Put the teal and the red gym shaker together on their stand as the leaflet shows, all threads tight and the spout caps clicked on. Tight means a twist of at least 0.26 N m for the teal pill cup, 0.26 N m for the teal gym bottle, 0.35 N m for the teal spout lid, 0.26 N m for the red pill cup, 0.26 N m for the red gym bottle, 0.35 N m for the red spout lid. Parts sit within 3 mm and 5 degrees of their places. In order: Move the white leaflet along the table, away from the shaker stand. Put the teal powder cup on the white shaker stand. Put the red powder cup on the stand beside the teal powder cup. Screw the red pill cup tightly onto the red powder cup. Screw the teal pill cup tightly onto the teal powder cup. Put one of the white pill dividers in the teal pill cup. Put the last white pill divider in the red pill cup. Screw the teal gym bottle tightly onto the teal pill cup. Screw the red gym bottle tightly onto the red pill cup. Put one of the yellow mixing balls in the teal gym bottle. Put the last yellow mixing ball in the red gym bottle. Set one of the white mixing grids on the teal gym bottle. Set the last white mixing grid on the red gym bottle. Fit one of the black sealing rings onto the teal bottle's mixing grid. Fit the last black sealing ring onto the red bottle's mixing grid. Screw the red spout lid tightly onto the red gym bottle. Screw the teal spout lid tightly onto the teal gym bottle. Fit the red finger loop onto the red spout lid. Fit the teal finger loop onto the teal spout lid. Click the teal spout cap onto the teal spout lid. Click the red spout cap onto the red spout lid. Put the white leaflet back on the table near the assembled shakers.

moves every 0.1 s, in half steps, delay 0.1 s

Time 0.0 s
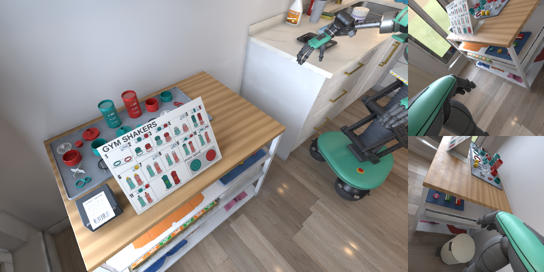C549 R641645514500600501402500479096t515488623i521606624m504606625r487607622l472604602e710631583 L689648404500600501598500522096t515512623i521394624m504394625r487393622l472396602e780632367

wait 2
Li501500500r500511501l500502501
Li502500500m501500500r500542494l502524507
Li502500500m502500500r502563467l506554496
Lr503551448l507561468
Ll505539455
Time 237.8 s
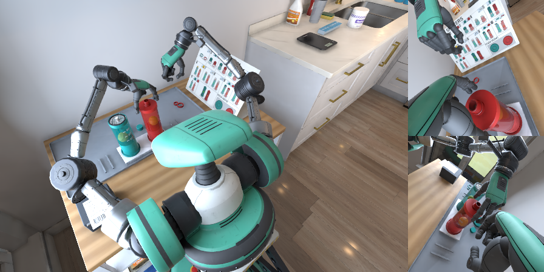C549 R467626443500600500416500446005t517532606i518562608m507543574r490541566l478539559e544627430 L439640420500600499449499414091t515506624i524400625m506401625r490459564l478460558e401632331

L504500501501408498500e506456480
L503498499500408500500
L504496498500408500500l501501500
L504502501498406499500e542452523
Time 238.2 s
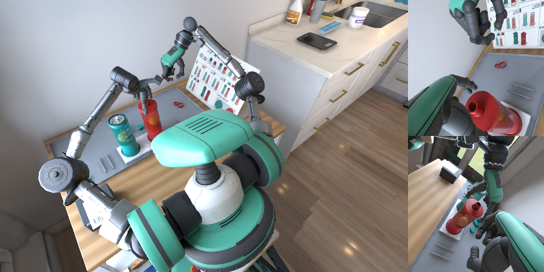C549 R467626443500600500416500446005t517532606i518562608m507543574r490541566l478539559e545626429 L439640420500600500515500401091t515506624i524400625m506401625r490460566l478460559e402623327

L502502504498410499500e553446528
L502500501498426499500
L503496499500446500500
L503498499499472502500
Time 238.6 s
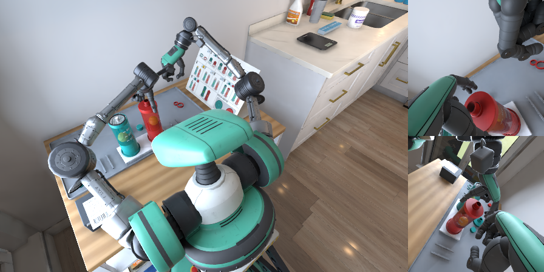C549 R467626444500600499416500446005t517532606i518562608m507543574r490541566l478539559e544626430 L439640421500600501572500430091t515506624i524400625m506401625r490460566l479461559e412614332

hold
hold
hold
Lt500497500i500503500m500503500
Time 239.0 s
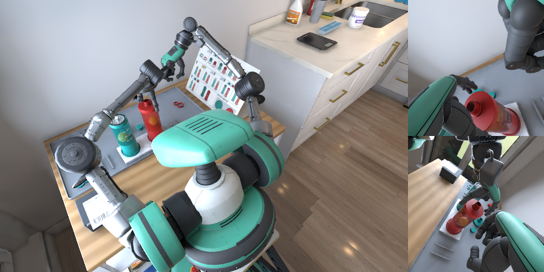C549 R467626444500600500416500446005t517532606i518562608m507543574r490541566l478539559e544626429 L439640421500600500580501440091t515506624i524400625m506401625r490460566l479461559e414613334

Lt500491500i500509500m500509500
Lt500488500i500512500m500512500
Lt500488500i500511500m500512500
Lt500498500i500499500m501500500
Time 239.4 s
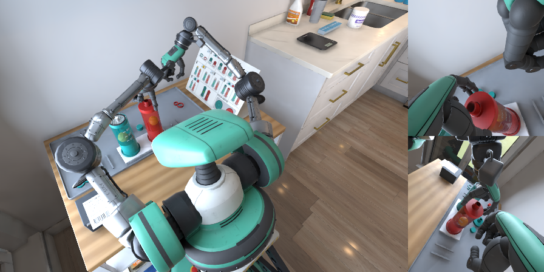C549 R467626444500600500416500446005t517532606i518562608m507543574r490541566l478539559e545626429 L439640421500600500580501439075t515498624i524409625m506408625r490460566l479461559e414613334

L501502498t500486501i500503501m500505500r500500498l500499499
L501508498t501473499i499509501m500511499r500500497l500500497
L500512500t501469498i499515500m500516498l501500497
L500516500r500500497l501499497
L498520499t502468496i499517499m500519497r500500497l501499498
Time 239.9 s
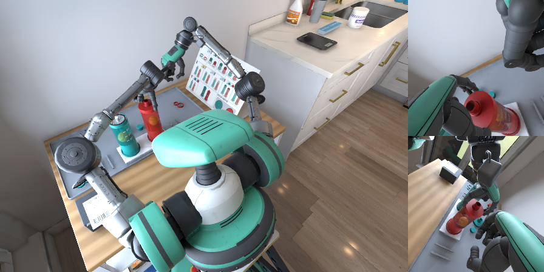C549 R467626443500600500416500446005t517532606i518562608m507543574r490541566l478539559e545626429 L440640420499600501580501439072t515495625i524409626m506408625r490460564l479461557e414613334

L497520501l500500498
L499522502m500518498r500500497l500500498
L499524502
L499528502m500517499r500499497l500499498
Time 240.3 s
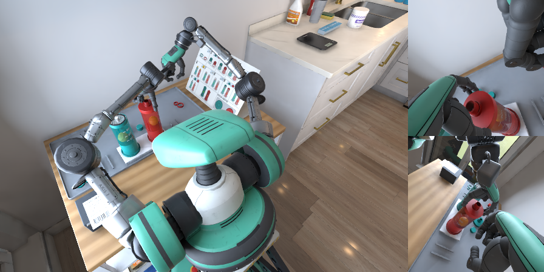C549 R467626443500600500416500446005t517532606i518562608m507543574r490541566l478539559e545626430 L439641420499600501580501439071t516496625i524411625m506409624r490460560l479460554e414613334

L499530502497502498500
L499528502497518498500
L499526502496540499500i498515500r500499499l500499499
L497526501497566501500
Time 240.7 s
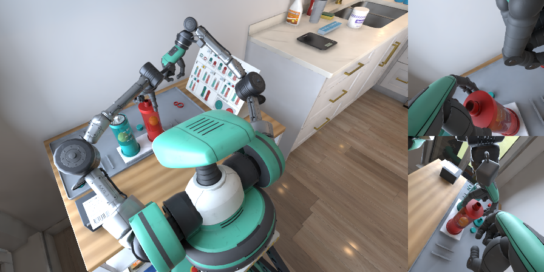C549 R467626443500600500416500446005t517532606i518562608m507543574r490541566l478539559e545626430 L440641420500600502576501435071t516495624i524411625m506409624r490459558l479459552e412614333

L496524499497586501500
L496524499497594501500r499499499
L496524499497594501500
L494524501498594499500
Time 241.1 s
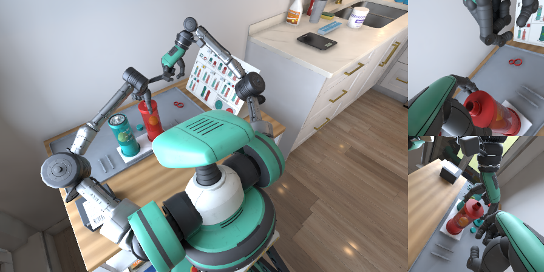C549 R467626443500600500416500446005t517532606i518562608m507543574r490541566l478539559e545626430 L440641420500600501529501404071t517495624i524411625m506409625r490458557l478458552e403622327

L493524503500596500500
L493526503500596500500
L493526503499592502500
L492526504497582501500
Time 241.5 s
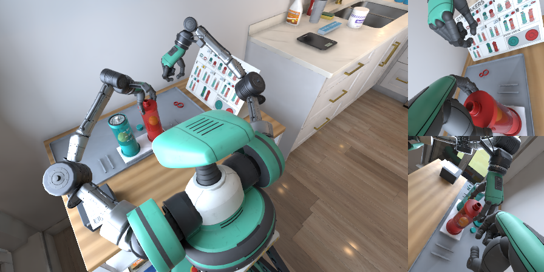C549 R467626443500600500416500446005t517532606i518562608m507543574r490541566l478539559e545626429 L440641420500600501460501409071t517495624i524411625m506409625r490458556l478458551e400632329

L494526506498572499500
L494526506498558499500
L495526504499546502500
L497526505499528502500
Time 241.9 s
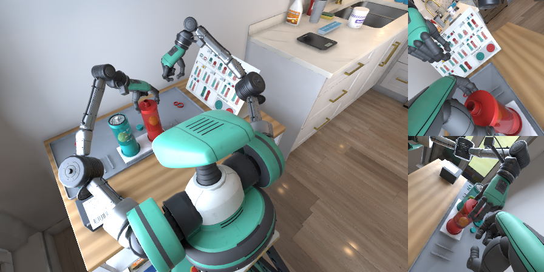C549 R467626443500600500416500446005t517532606i518562608m507543574r490541566l478539559e545626430 L439641420500600501419501441070t524495624i523410625m505411625r490458556l478458551e405636337

hold
hold
hold
hold
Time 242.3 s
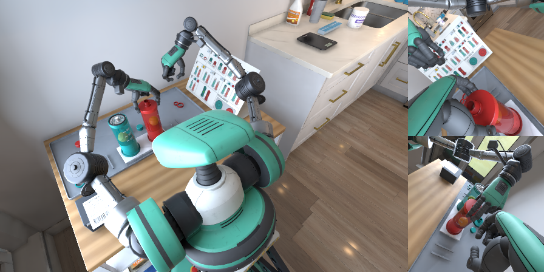C549 R467626443500600500416500446005t517532606i518562608m507543574r490541566l478539559e545626429 L439641420500600501413501450070t525495624i522410625m505411625r490458556l478458551e407636339

L495524504497510501500
L495526504497520501500
L495526504499524502500
L495524504499522502500
